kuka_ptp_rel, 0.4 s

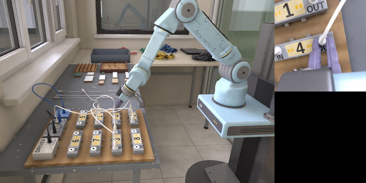R joints -10 43 -5 112 24 -9 -10, 639 47 52, 55 -4 -84, -6 -100 1, 10. Torso joints 468. Camera 641 968 500, -10 -92 -37, -99 10 2

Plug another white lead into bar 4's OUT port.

PTP_REL {A1 -0.02, A2 0.00, A3 0.14, A4 0.19, A5 0.13, A6 -0.52, A7 0.22}
GRIP(23.4)
